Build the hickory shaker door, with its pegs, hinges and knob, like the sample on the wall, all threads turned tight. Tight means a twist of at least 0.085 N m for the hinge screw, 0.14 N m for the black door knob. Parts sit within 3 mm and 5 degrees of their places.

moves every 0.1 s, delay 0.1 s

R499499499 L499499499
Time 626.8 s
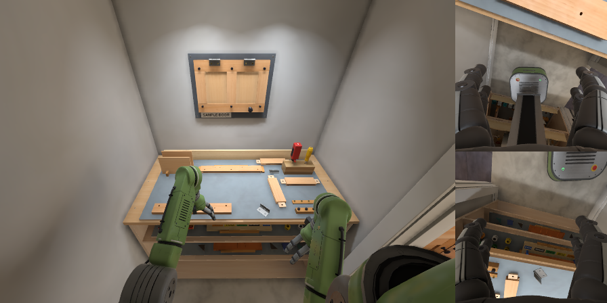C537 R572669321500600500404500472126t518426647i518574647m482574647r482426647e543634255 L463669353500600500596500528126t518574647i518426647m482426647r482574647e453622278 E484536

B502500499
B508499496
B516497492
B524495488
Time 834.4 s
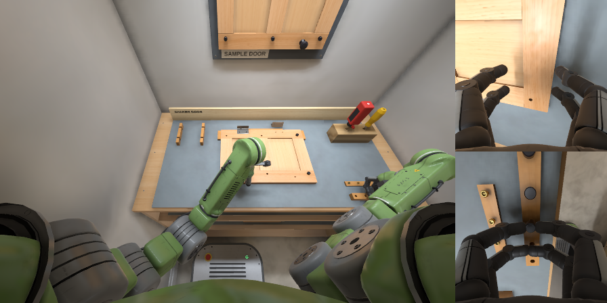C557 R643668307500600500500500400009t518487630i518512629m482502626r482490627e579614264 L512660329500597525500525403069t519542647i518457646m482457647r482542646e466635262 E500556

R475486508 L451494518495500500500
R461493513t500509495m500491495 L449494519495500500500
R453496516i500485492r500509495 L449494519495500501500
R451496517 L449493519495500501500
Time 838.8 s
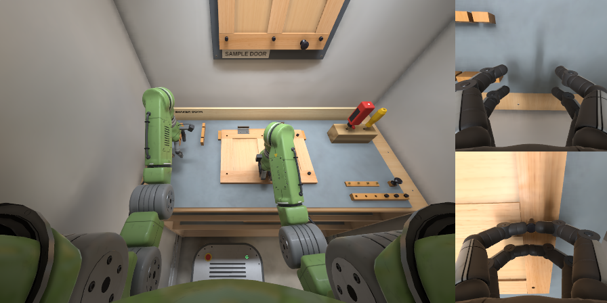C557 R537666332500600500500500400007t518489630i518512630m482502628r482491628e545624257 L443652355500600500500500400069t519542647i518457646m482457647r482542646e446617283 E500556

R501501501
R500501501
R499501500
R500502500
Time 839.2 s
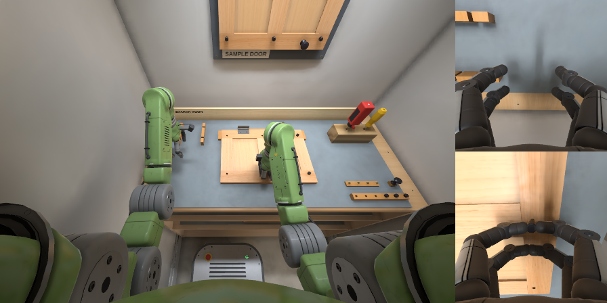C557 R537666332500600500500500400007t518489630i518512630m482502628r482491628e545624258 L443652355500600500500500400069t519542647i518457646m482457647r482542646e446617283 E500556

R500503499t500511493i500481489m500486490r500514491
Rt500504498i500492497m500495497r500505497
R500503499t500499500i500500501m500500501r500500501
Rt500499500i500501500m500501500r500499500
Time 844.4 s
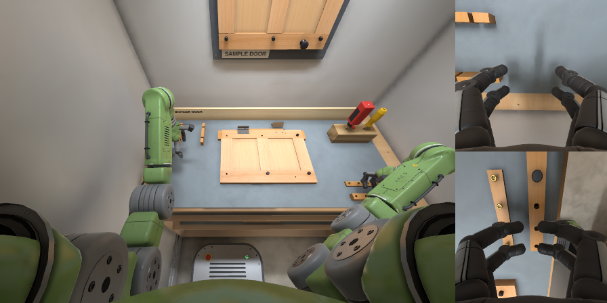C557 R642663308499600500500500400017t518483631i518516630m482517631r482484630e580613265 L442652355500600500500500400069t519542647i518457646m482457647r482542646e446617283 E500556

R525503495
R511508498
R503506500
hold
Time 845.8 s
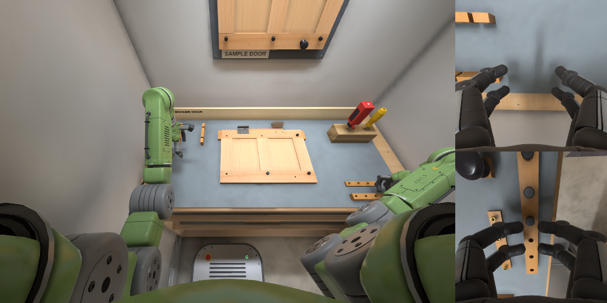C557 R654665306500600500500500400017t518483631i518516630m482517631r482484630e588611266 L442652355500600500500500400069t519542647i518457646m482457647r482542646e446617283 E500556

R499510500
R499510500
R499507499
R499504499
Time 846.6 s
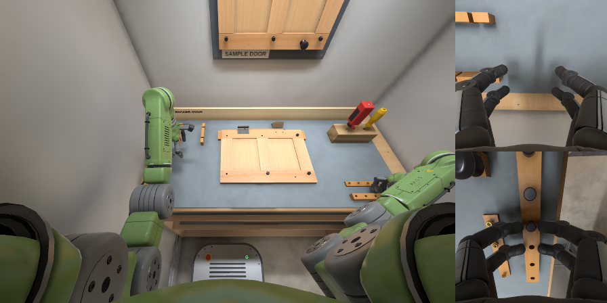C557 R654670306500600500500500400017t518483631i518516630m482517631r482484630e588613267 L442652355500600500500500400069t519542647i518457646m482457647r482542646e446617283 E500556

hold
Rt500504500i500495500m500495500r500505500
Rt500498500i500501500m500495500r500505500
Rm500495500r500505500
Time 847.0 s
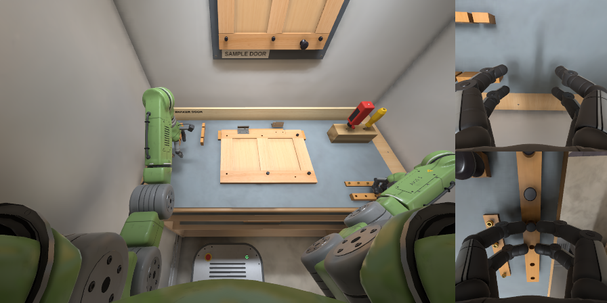C557 R654670306500600500500500400011t518487631i518514631m482511631r482489630e588613267 L442652355500600500500500400069t519542647i518457646m482457647r482542646e446617283 E500556

Rm500495500r500505500
Rm500495500r500505500
Rt500502499i500497499m500499499r500501499
Rt500505498i500493497m500496497r500504497
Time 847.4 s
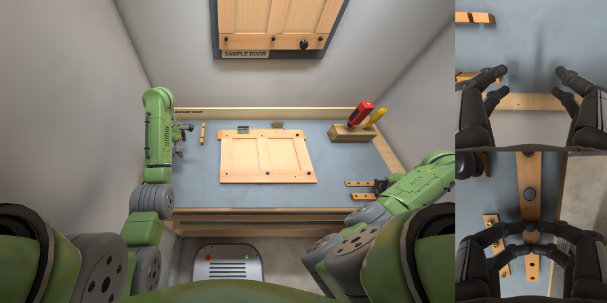C557 R654670306500600500500500400014t518485630i518515631m482507631r482493631e588613267 L442652355500600500500500400069t519542647i518457646m482457647r482542646e446617283 E500556

hold
Rm500496498r500504498
Ri500495498
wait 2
R499494499t500506497i500491496m500493496r500507496
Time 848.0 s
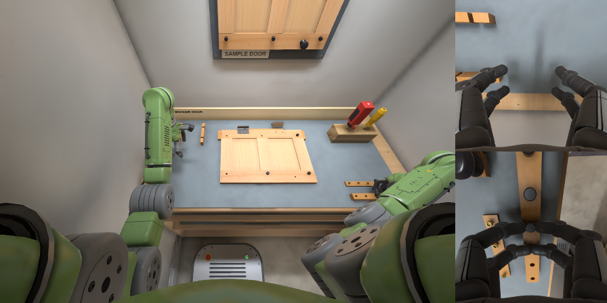C557 R654670306500600500500500400010t518487630i518513630m482506630r482494629e588613267 L442652355500600500500500400069t519542647i518457646m482457647r482542646e446617283 E500556

R498489500t500509496i500487494m500488493r500512493
R495484502t500509495i500486493m500488492r500512492
R488482506t500510495m500487492r500513492
R475487516i500485492
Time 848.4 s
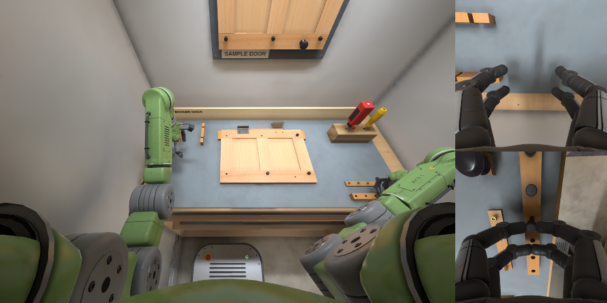C557 R653666307500600500500500400008t518488630i518513630m482506629r482494629e587612267 L442652355500600500500500400069t519542647i518457646m482457647r482542646e445617283 E500556

R462494524
R456498528
R455498528
R454498529
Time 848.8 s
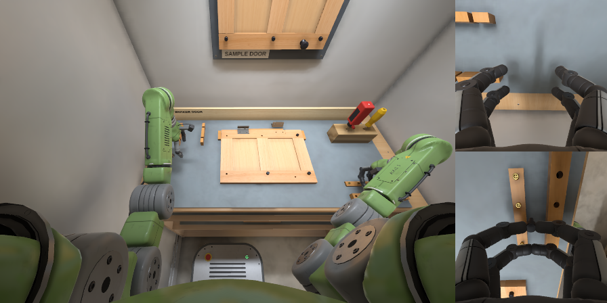C557 R636663318501600500500500400008t518488630i518512630m482506630r482494629e580613268 L442652355500600500500500400069t519542647i518457646m482457647r482542646e446617283 E500556

R455499528
R455499528
R454498529
R454498529
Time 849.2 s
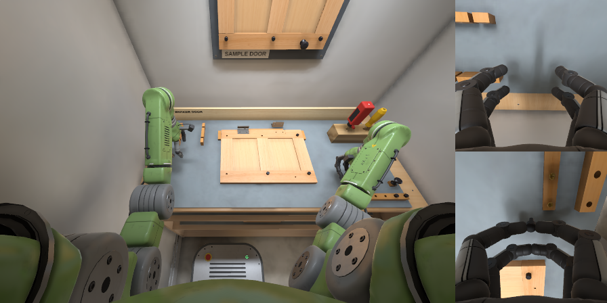C557 R617663331501600500500500400008t518488630i518512630m482506630r482494629e571615271 L442652355500600500500500400069t519542647i518457646m482457647r482542646e446617283 E500556

R455499529
R455499528
R455498529
R455497529
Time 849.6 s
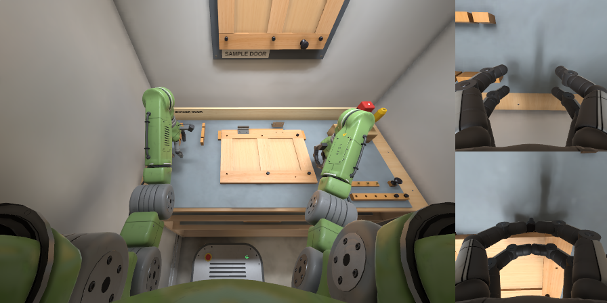C557 R597662344501600499500499400008t518488630i518512630m482506630r482494629e564616275 L443652355500600500500500400069t519542647i518457646m482457647r482542646e446617283 E500556

R455498528
R455498529
R455498529
R455498528
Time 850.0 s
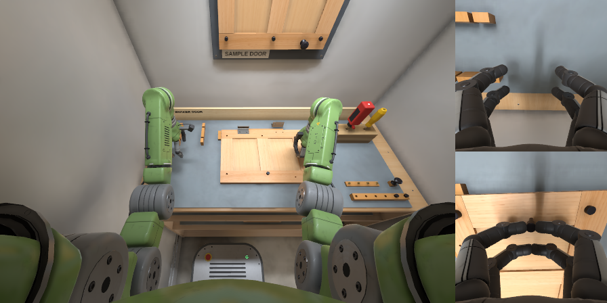C557 R577662357501600499500499400008t518488630i518512630m482506630r482494629e559615283 L443652354500600500500500400069t519542647i518457646m482457647r482542646e446617282 E500556

R455498529
R455498529
R455498528
R455498528
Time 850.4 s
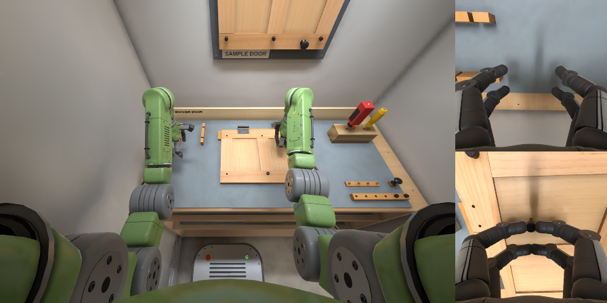C557 R557662370501600499500499400008t518488630i518512630m482506630r482494629e552613293 L443652354500600500500500400069t519542647i518457646m482457647r482542646e446617282 E500556

R456498528
R459498527
R463499524
R475503515
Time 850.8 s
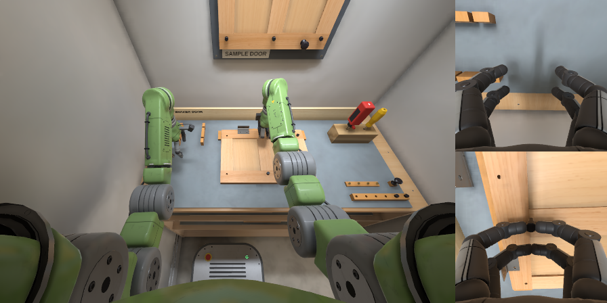C557 R541661381501600499500499400008t518488630i518512630m482506630r482494629e544607304 L443652354500600500500500400069t519542647i518457646m482457647r482542646e446617282 E500556

R489507506
R498506501
hold
hold
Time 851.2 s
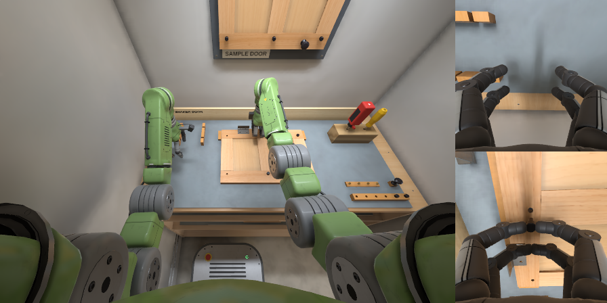C557 R534664385500600499500499400008t518488630i518512630m482506630r482494629e541605308 L443652354500600500500500400069t519542647i518457646m482457647r482542646e446617282 E500556

hold
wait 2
R501499499
R502499499
hold
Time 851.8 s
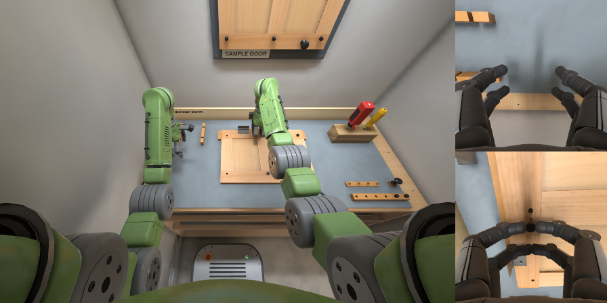C557 R534664385500600500500500400008t518488630i518512630m482506630r482494629e541605308 L443652354500600500500500400069t519542647i518457646m482457647r482542646e446617282 E500556

hold
hold
R506502498t500513492i500479487m500481487r500519487
R510505498t500515490i500477484m500479484r500521484
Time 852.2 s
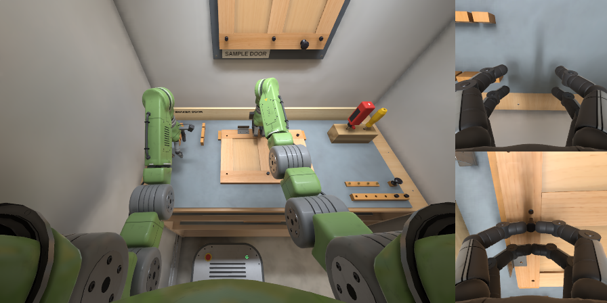C557 R534664385500600500500500400008t518488630i518512630m482506630r482494629e541605308 L443652354500600500500500400069t519542647i518457646m482457647r482542646e446617282 E500556

R508505498i500476484m500478484r500522484
R503504499t500515490e501506502
R499502499e499505503
Re499501502
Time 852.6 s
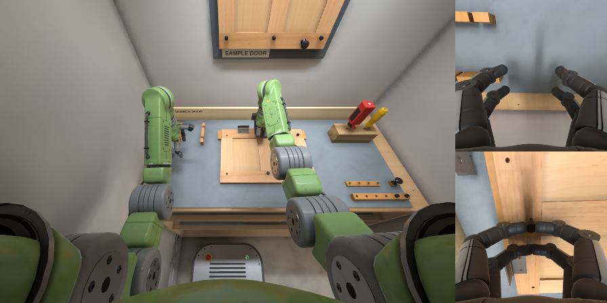C557 R537665385500600500500500400007t518489629i518512630m482506629r482495629e542606308 L443651354500600500500500400069t519542647i518457646m482457647r482542646e446616282 E500556

R499500498
R501500497
R502500497
R502500498
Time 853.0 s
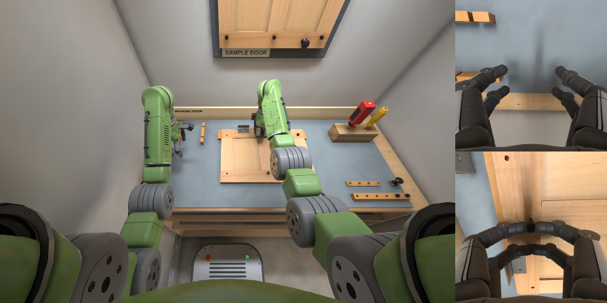C557 R537665385500600500500500400007t518489629i518512630m482506629r482495629e542607308 L443651354500600500500500400069t519542647i518457646m482457647r482542646e446616282 E500556

R502500499
R501500500
R500500501
R499500500
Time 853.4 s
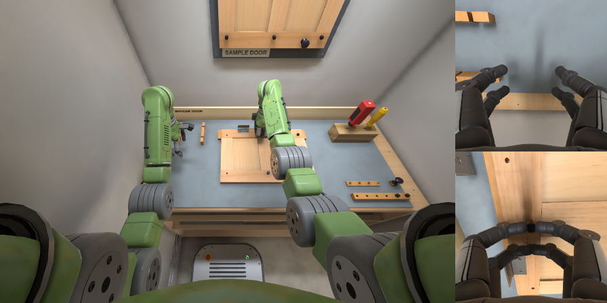C557 R537665385500600500500500400007t518489629i518512630m482506629r482495629e542607308 L443651354500600500500500400069t519542647i518457646m482457647r482542646e446616282 E500556

R499501499
R500502498t500511493i500481489m500483488r500516488
Rt500504498i500493497m500493497r500506497
Rt500499500i500500501m500500501r500500501
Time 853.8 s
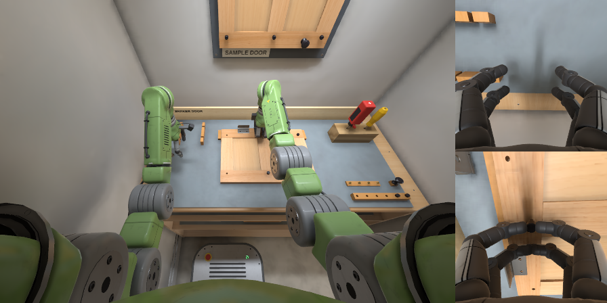C557 R537666386500600500500500400007t519489630i518512630m482506629r482495629e542607308 L443651354500600500500500400069t519542647i518457646m482457647r482542646e446616282 E500556

R500501498t500499500i500501500m500501500r500499500
Rt500499500i500501500m500502499r500499499
Rt500498500i500502500m500502499r500498499
Rt500494500i500505499m500507499r500493499
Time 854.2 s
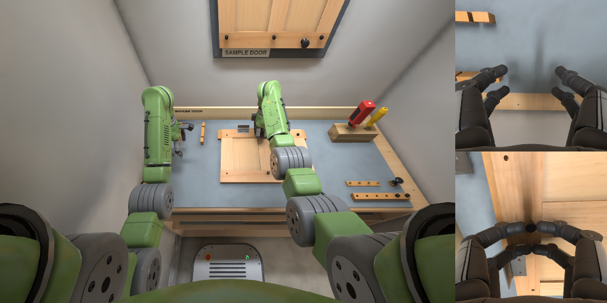C557 R537666385500600500500500400012t519487630i518514631m482508630r482493630e542607308 L443651354500600500500500400069t519542647i518457646m482457647r482542646e446616282 E500556

Rt500493500i500507499m500509500r500490500
Rt500496500i500504500m500508501r500491501
Rt500500501i500500501m500505501
R500497498
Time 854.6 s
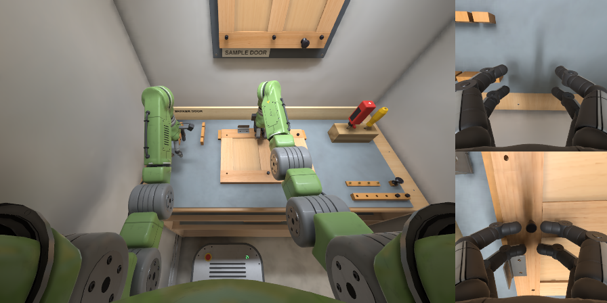C557 R537666385500600500500500400023t519480630i518520630m482515630r482485630e542607308 L443651354500600500500500400069t519542647i518457646m482457647r482542646e446616282 E500556

R500490499
R500483498t500501500i500499500
R501486491r500499500
R501494485
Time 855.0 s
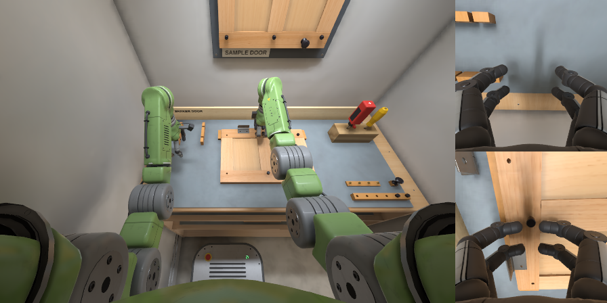C557 R537662385500600500500500400020t519482631i518518631m482518630r482483630e542606308 L443651354500600500500500400069t519542647i518457646m482457647r482542646e446616282 E500556

R501502488500499500500
R500506495
R500510499
R500513500
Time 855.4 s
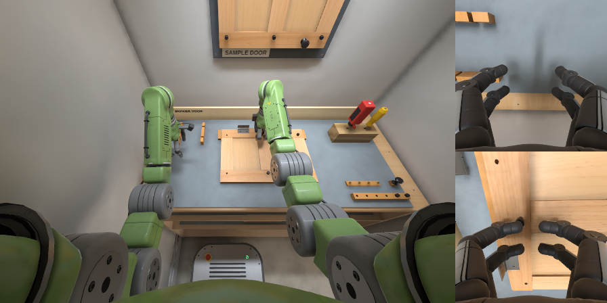C557 R537663381500600500501500400020t519482631i518518631m482518630r482482630e542609304 L443651354500600500500500400069t519542647i518457646m482457647r482542646e446616282 E500556

R500514499
R500514498
R500513498t500498502
R501514497
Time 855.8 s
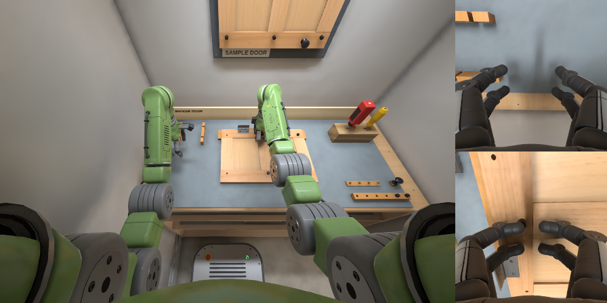C557 R537667382500600501501501400017t518485627i518518631m482518630r482482630e542611305 L443651354500600500500500400069t519542647i518457646m482457647r482542646e446616282 E500556

R501514496t500496505
Rt500495506
Rt500494507 L501500501
Rt500493508
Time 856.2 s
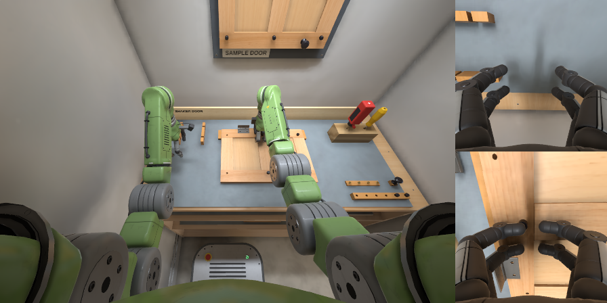C557 R537668383501600502501502400016t518486625i518518631m482518630r482482630e542611305 L443651355500600500500500400069t519542647i518457646m482457647r482542646e446616283 E500556

R501510495t500492509
R501500495t500491510
R503491494t500495508i500499500m500499500r500501500
R514487490t500499502i500496498m500496499r500504499
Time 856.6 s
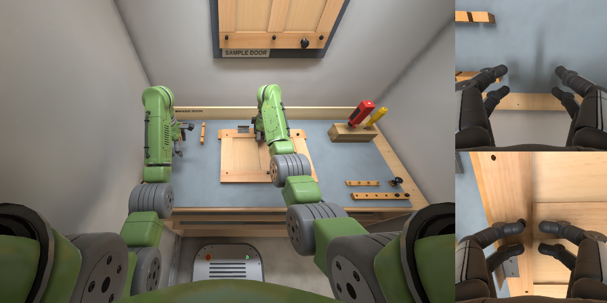C557 R537667382501600501501501400019t518483630i518518631m482518630r482482630e542611305 L443651355500600500500500400069t519542647i518457646m482457647r482542646e446616283 E500556

R527487483499499500500t500506496i500491496m500491496r500509496
R537491475500498500500t500502498i500499500m500501500r500500501
R543496471500497500500i500502501m500503501r500498501
R546498470499497500500i500504502r500496502
